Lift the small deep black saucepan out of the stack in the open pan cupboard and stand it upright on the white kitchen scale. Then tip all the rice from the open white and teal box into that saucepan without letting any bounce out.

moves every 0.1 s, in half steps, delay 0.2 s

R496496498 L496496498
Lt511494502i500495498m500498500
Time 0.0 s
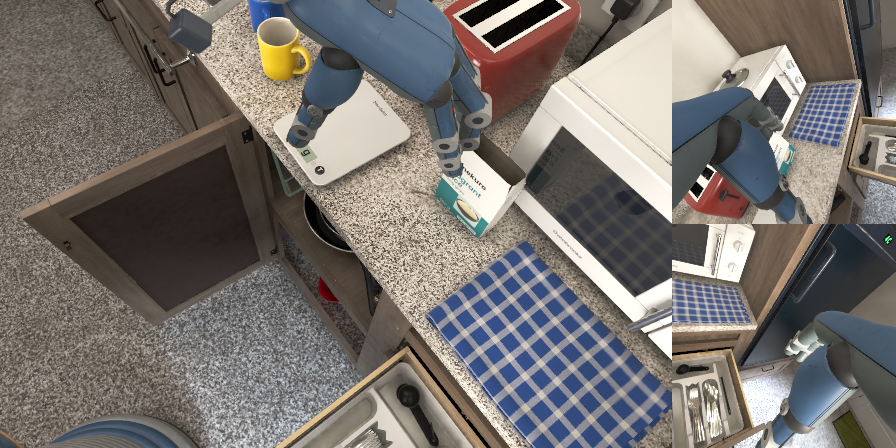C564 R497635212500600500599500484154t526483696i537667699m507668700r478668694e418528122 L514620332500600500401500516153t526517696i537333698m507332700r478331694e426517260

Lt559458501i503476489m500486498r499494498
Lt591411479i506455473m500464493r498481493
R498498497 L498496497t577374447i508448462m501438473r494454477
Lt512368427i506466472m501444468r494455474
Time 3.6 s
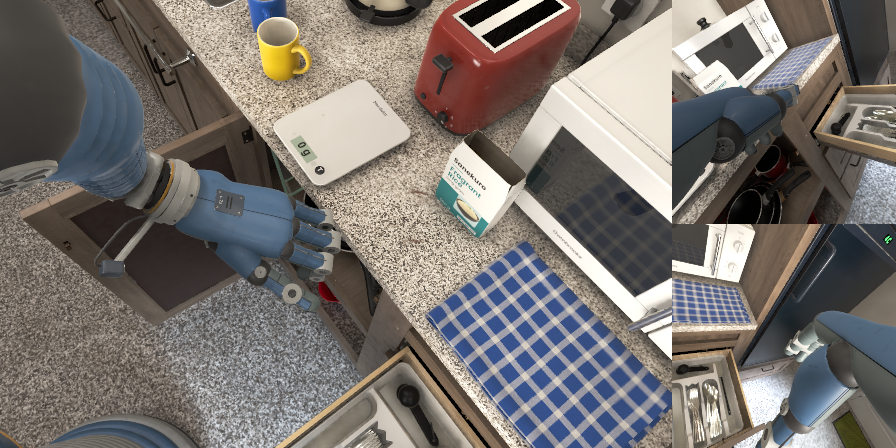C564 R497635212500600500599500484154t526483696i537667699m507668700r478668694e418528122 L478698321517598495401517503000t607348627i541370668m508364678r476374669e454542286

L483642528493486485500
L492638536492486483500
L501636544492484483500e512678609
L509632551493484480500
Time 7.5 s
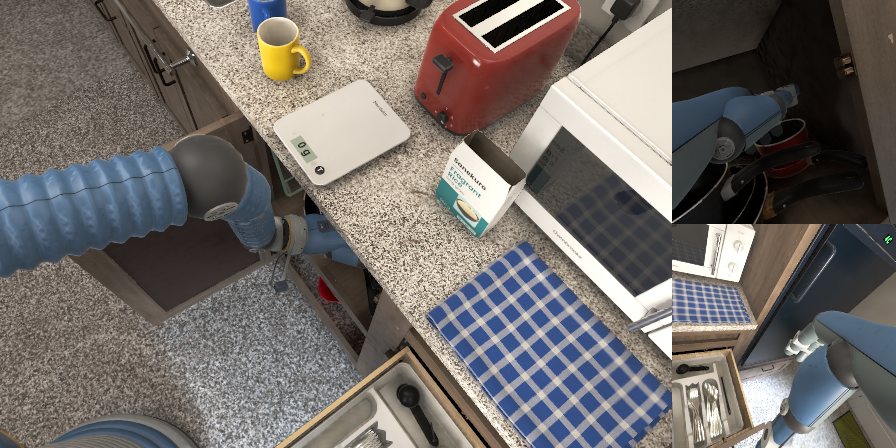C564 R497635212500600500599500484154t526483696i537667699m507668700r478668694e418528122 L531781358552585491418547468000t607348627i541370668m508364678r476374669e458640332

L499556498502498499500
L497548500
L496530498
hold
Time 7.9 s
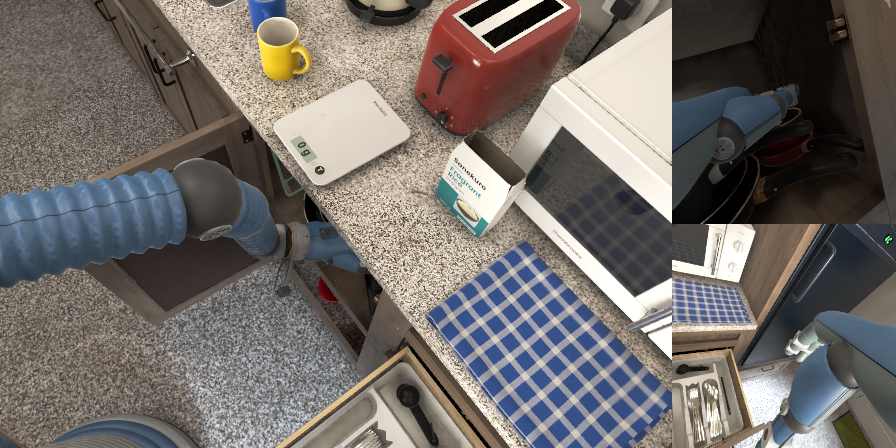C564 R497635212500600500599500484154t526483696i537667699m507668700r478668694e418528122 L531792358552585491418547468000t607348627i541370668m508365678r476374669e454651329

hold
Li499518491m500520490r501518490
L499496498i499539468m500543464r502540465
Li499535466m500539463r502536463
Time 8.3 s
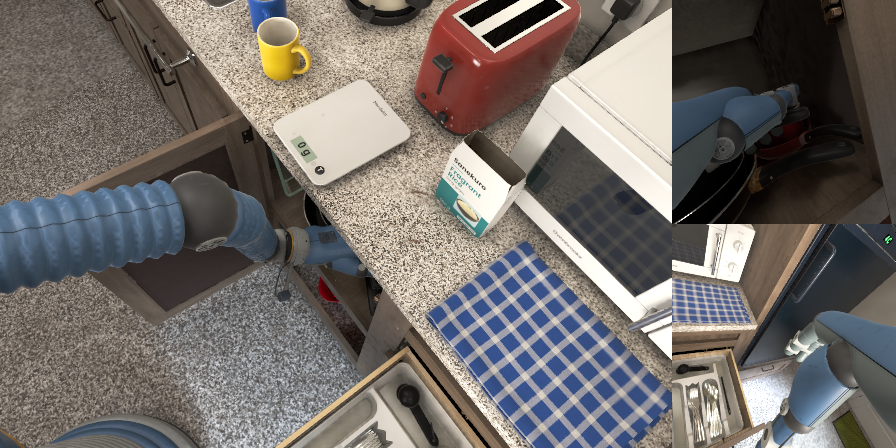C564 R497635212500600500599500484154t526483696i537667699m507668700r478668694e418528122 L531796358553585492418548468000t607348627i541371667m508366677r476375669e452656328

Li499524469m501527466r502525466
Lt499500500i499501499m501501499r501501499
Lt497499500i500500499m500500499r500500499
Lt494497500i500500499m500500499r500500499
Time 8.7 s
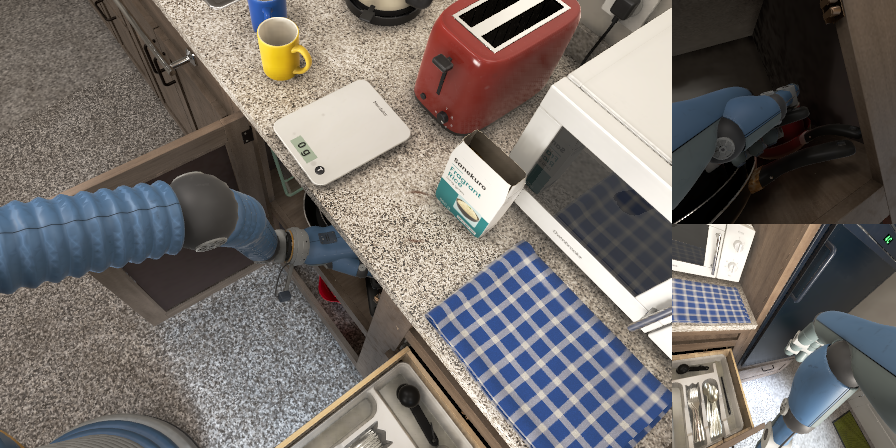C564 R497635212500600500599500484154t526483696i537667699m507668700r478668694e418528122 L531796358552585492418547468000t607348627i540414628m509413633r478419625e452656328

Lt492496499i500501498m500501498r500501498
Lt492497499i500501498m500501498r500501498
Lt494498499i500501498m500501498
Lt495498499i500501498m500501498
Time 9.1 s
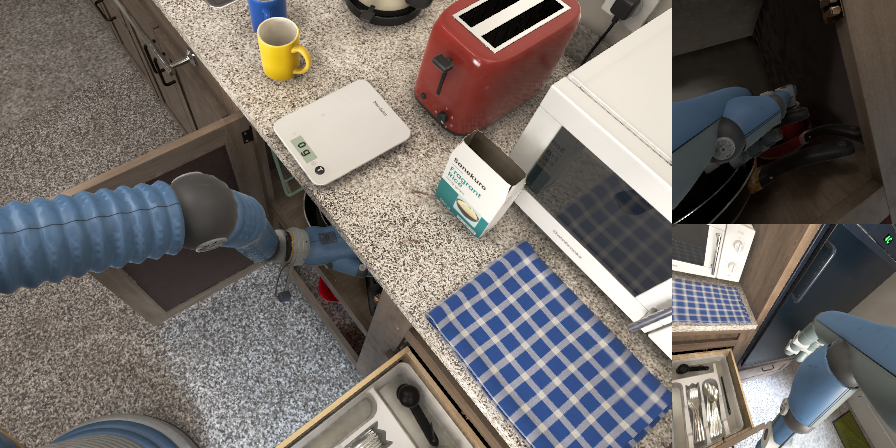C564 R497635212500600500599500484154t526483696i537667699m507668700r478668694e418528122 L531796358552585492418548468000t601345626i540413629m509412635r478418627e452656328

Lt496498499m500501498r500501499
Lt496499499i500501499
Lt497499499
Lm500501499r500500499
Li500501499
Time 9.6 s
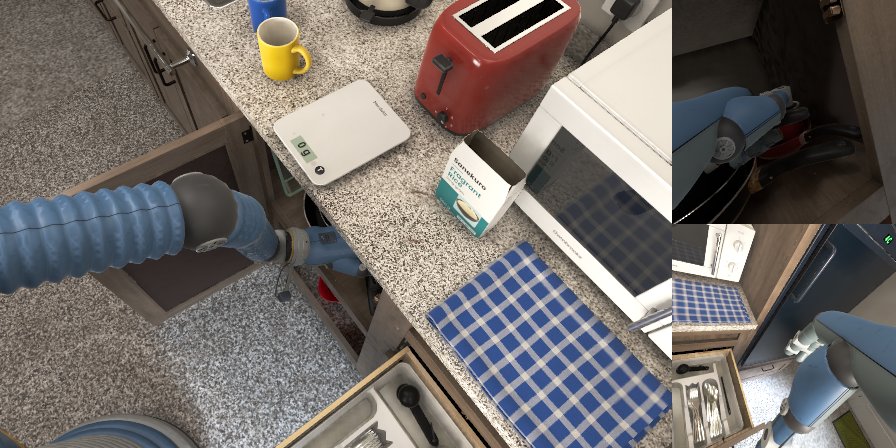C564 R497635212500600500599500484154t526483696i537667699m507668700r478668694e418528122 L531796358552585492418548468000t591341624i540415628m509414632r478419625e452656328

Lm500501499
L499494498r500500499
L506490501503496500500m500501499
L512484503507492500500
L518470504510488497500r500500499
L519454505513488497500i500500499m500500499
L514434505512492496500
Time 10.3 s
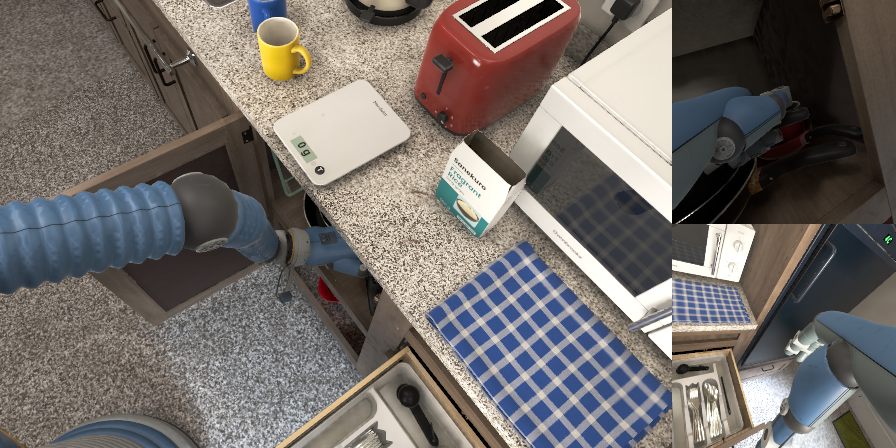C564 R497635212500600500599500484154t526483696i537667699m507668700r478668694e418528122 L532796359553585493419548467000t590341624i540416627m509415631r478419624e453656328

L508416504510496497500
L502404503509498496500t502501501i500500499m500500499r500500499
L501398502509500496500t507503502r500500498
L498406501509500496500t511505503
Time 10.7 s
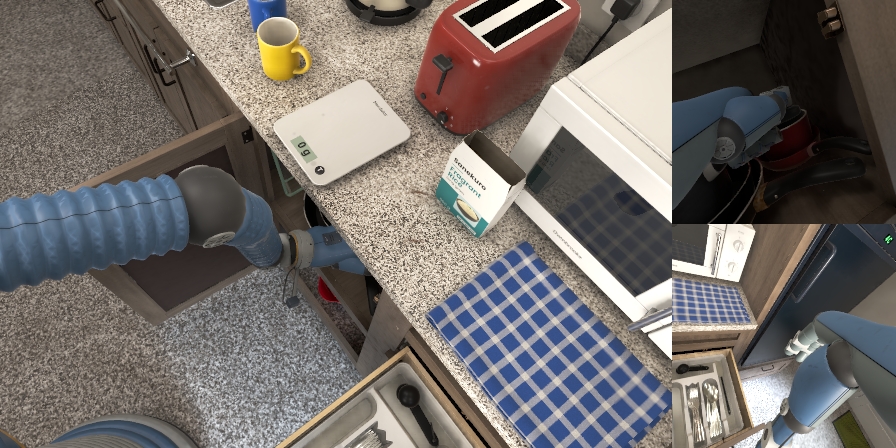C564 R498635212500600500599500484154t526483696i537667699m507668700r478668694e418528122 L535789360555584501422551465000t590340623i540416626m509415630r478420624e456649327

L498420501t514506503m500500499
L498446501507502500500t511505502r500500498
L498468501
Lm500500499
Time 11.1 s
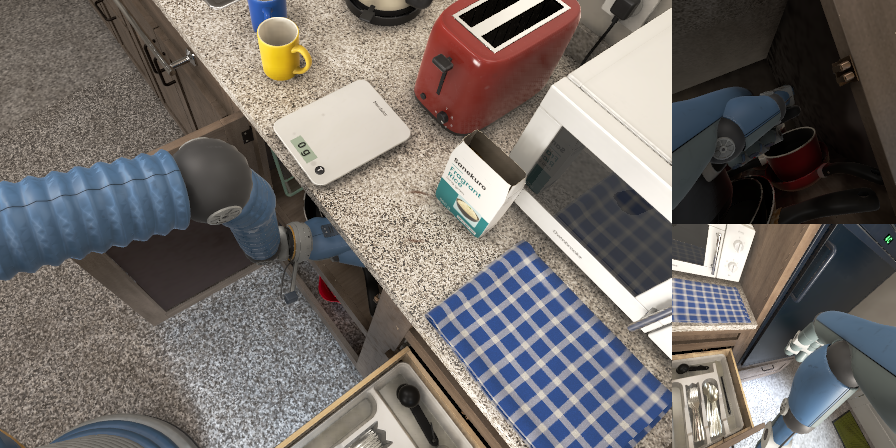C564 R497635211500600500599500484154t526483696i537667699m507668700r478668694e418528122 L535774360557582503424555466000t602345626i540416626m509415629r478420624e460634330

Lr500500498
hold
hold
L484490492r500500498
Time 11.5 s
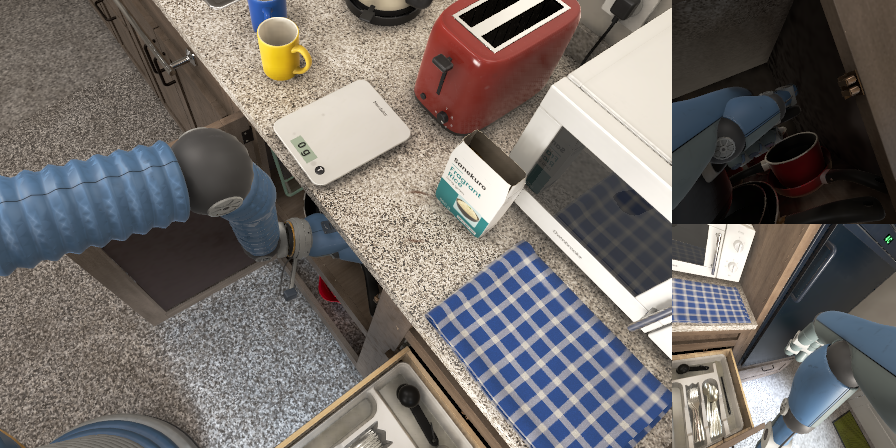C564 R497635212500600500599500484154t526483696i537667699m507668700r478668694e418528122 L535772360558582503423555467000t605346626i540416626m509415628r479422623e460633330

L467488480
L436486463
L413486448
L390486435
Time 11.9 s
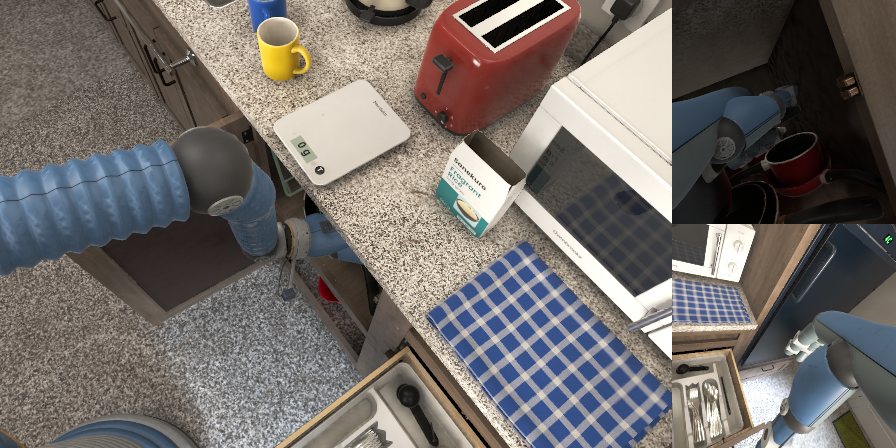C564 R498635212500600500599500484154t526483696i537667699m507668700r478668694e418528121 L533771359558582503423555467000t605346626i540416626m509415628r479422622e460632331

L380484428
L375484425
L372484424
L371486423
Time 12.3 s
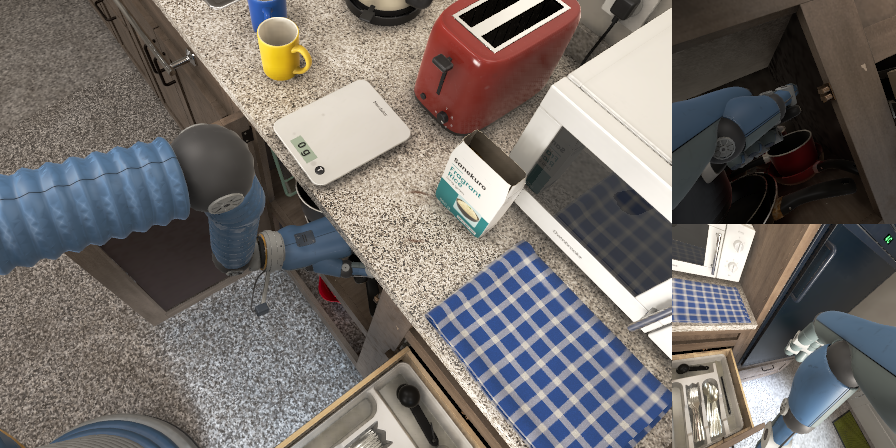C564 R497635212500600500599500484154t526483696i537667699m507668700r478668694e418528122 L517770349558581504424556467000t605346626i540416626m509415628r479422622e461631330

L371486423m500500499
L371484423
L369480424
L370472428502506503500
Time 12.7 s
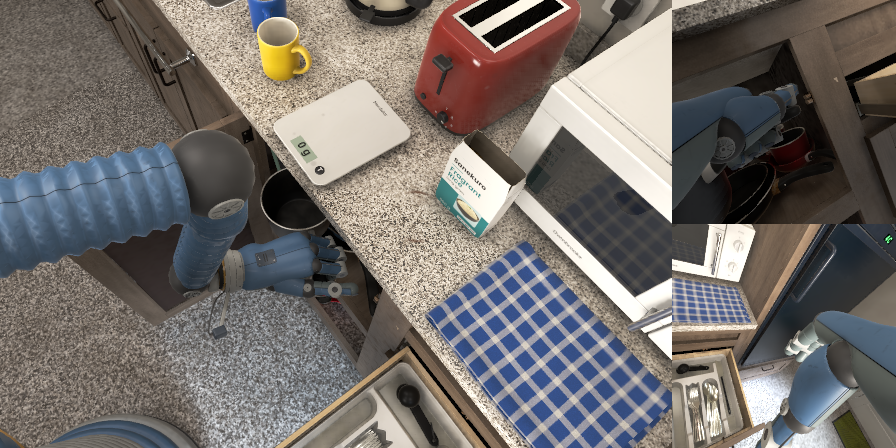C564 R497635212500600500599500484154t526483696i537667699m507668700r478668694e418528122 L497768338558581504424556467000t605346626i540416626m509415627r479422622e461634329

L369460434501508502500r500500498
L374444443501512502500
L381430453501516502500e495508504
L397420468502518503500m500500499e477478553
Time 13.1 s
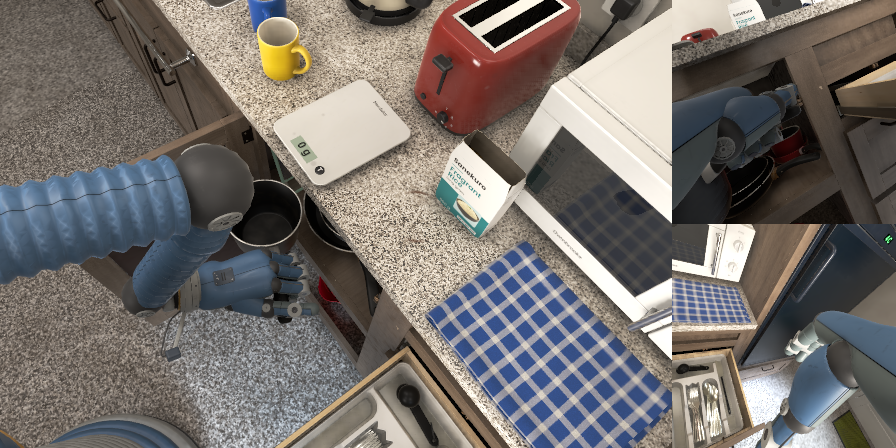C564 R497635212500600500599500484154t526483696i537667699m507668700r478668694e418528122 L480765328558581504424556468000t605346626i540416626m509415627r479423622e460639328

L415416481502520503500e458456593
L430412491501520502500e445440612
L433400498500524500500e448418610
L434384505500528500500m500500499e446398604
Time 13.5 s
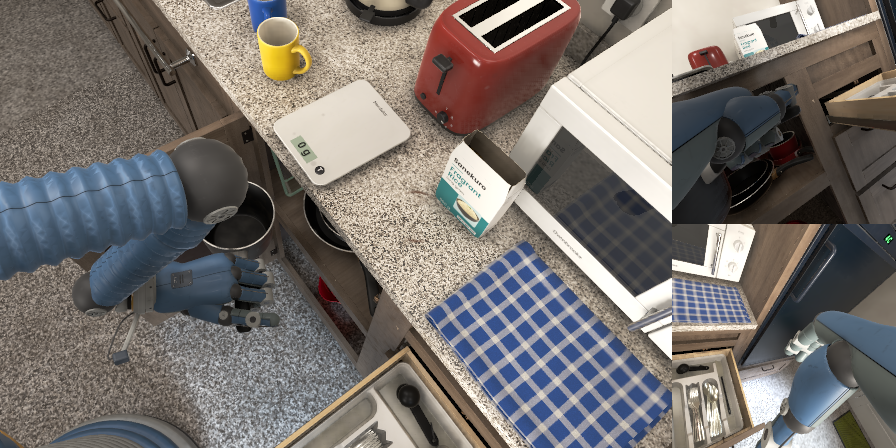C564 R497635211500600500599500484154t526483696i537667699m507668700r478668694e418528122 L463754322558582499421556474000t605346626i540416626m509415627r479423622e457638333

L436370511500530500500e446376597
L437366513500530500500e455368577
L437366513500530500500e469374549
Re510506510 L440366513499530498500e472374536
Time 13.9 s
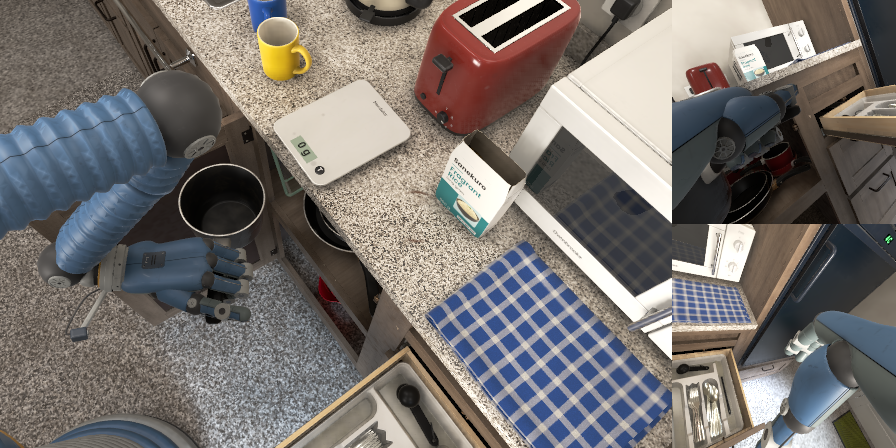C564 R497635212500600500599500484154t526483696i537667699m507668700r478668694e418528122 L453738322557582491418555484000t605346626i540416626m509416627r479423622e449625350

L441366515500530497500e471370527
L441366515500528497500e464364525
L439366516502528499500e459362516
L439362516502528499500e459358506
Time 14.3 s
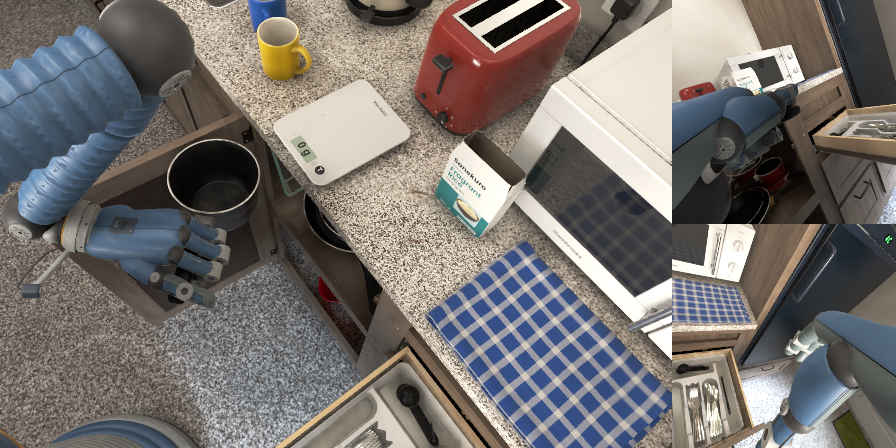C564 R497635212500600500599500484154t526483696i537667699m507668700r478668694e419528122 L444718324554582480416555497000t605346626i540416626m509416627r479423622e444605357

L438362515502530499500e459354496
L439360516502530496500e454352490
L446360518502530496500e450344478
L457358520500530497500e445336464
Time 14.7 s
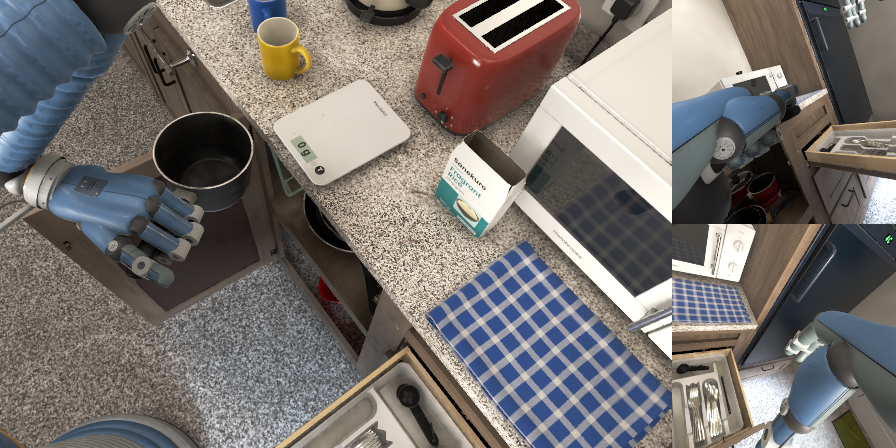C564 R497635212499600500599500484154t526483696i537667699m507668700r478668694e419528122 L434695326550581470417555511000t605346626i540416626m509416627r479423622e437578358

L489364526502528499500e438326445
L527378529502524499500e430324435
L571404534e423344435
L605434536503506498500e445382441
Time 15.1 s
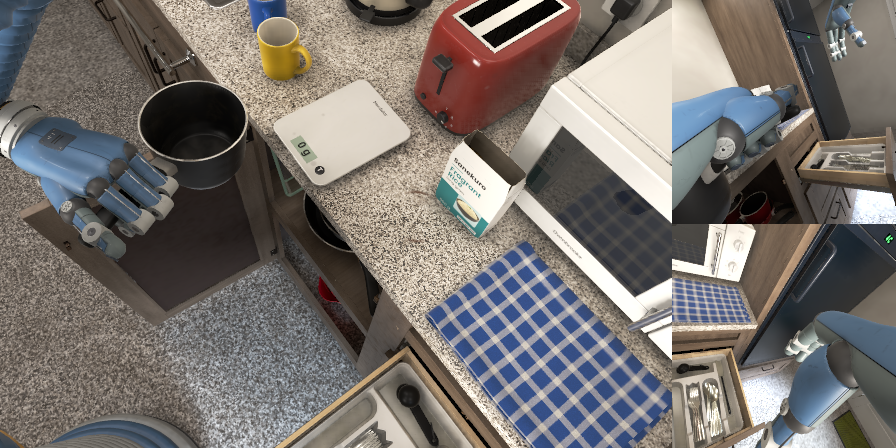C564 R497635212499600500599501484154t526483696i537667699m507668700r478668694e419528121 L428677328546580462420556521000t605346626i540416626m509416627r479423622e431559354

L625462535506498498500r500500499e473426448
L635482532508492497500
L640492529506488495500
L643494526508486494500r500500498
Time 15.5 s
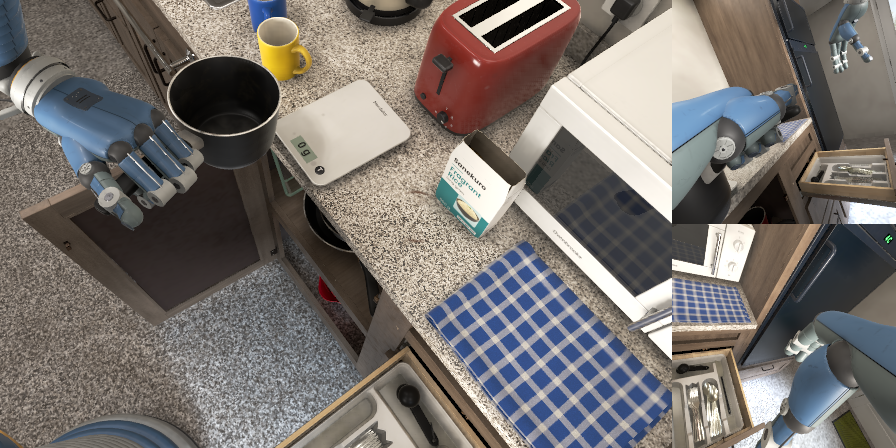C564 R497635211500600500599500484154t526483696i537667699m507668700r478668694e419529122 L442665333542580457421556526000t605346626i540416626m509416627r479423622e422539345

L643494526508486494500
L643494526508486494500
L642496528508486494500m500500499
L641496526508486494500
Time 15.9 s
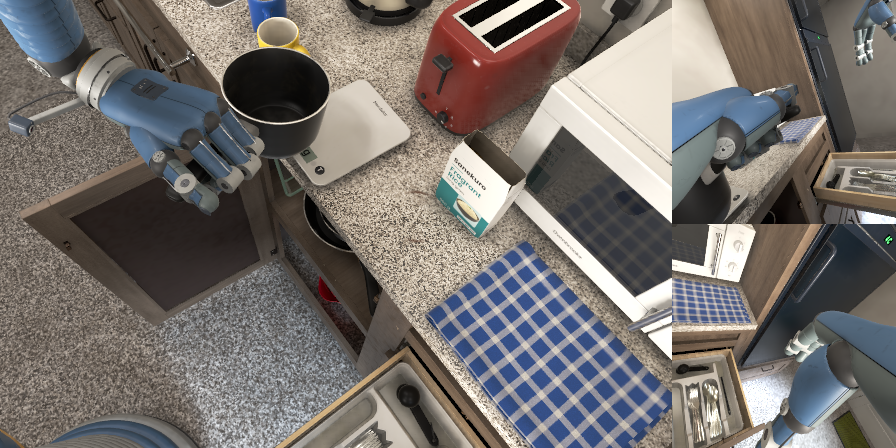C564 R498635212500600500599500484154t526483696i537667699m507668700r478668694e418528122 L467666339544580459419555521000t605346626i540416626m509416626r479424621e426536338

L627508524
L603526520508490494500
L570542512
L536552508
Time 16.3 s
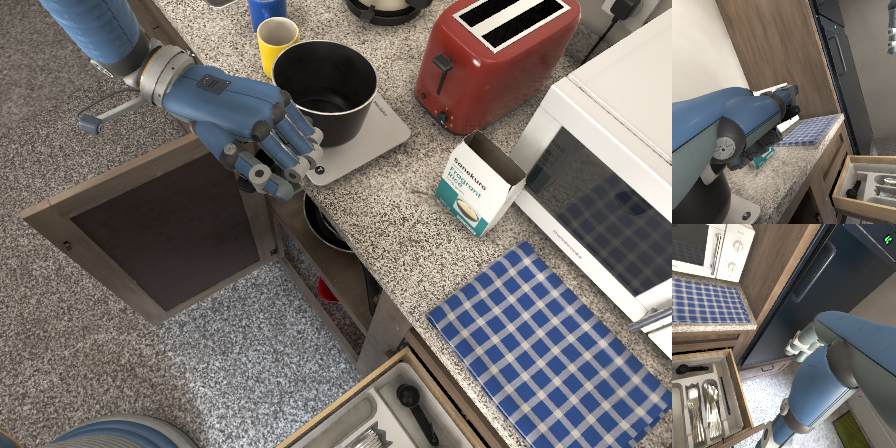C564 R498635211500600500599500484154t526483696i537667699m507668700r478668694e418528122 L486666342545580461418555518000t605346626i540416626m509416626r479424621e429537336

L512550503
L500544500
L496532498
Lt498500500
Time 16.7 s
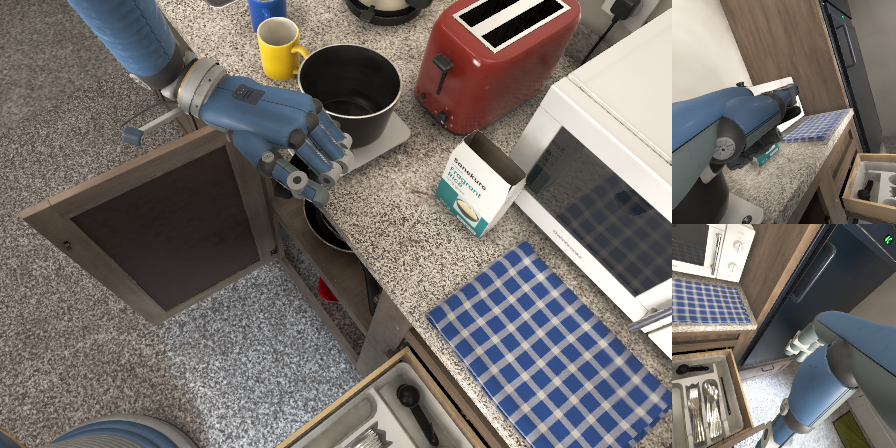C564 R498635212500600500599500484154t526483696i537667699m507668700r478668694e418528121 L496674344547580463419556517000t606347626i540416626m509416626r479424620e432543339

L497508500t495498500
Lt493497499
Lt492496499
Lt493497499
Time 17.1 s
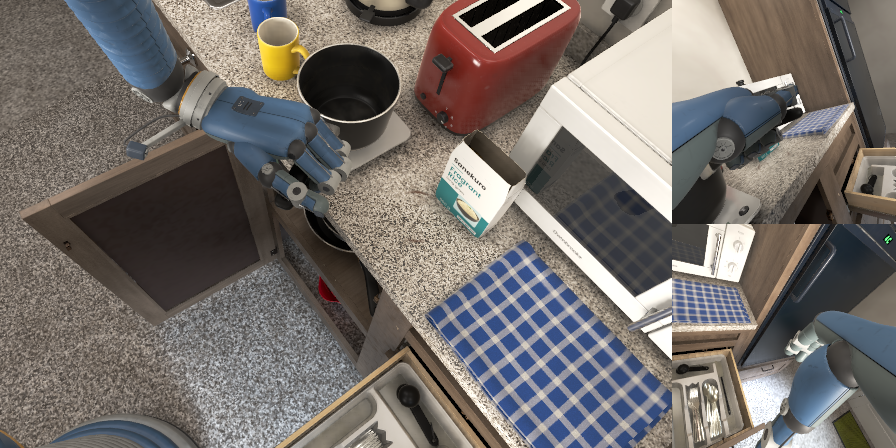C564 R497635211500600500599500484154t526483696i537667699m507668700r478668694e418528122 L496679344549580466419557517000t603346626i540416626m509416626r479424620e433547342

Lt494498499
hold
Li500500501m500500501r500500501
Lt503501501i500497509m500495515r500496512
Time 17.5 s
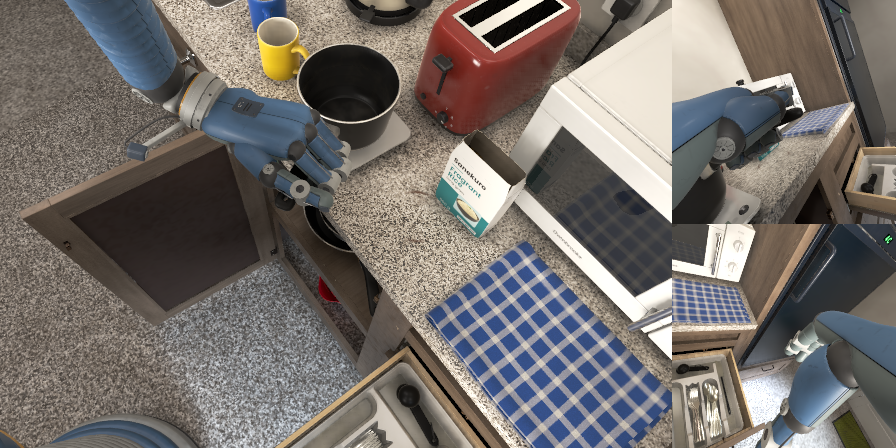C564 R497635212500600500599500484154t526483696i537667699m507668700r478668694e418528122 L496679344549580466419556517000t594342625i540416626m509416626r479424620e433547342

Lt509504502i500478529m500479535r499477534
Lt512505502i501468533m500470537r499470536
Li501471523m499473523r498466528
Lt505502501i500483509m499485509
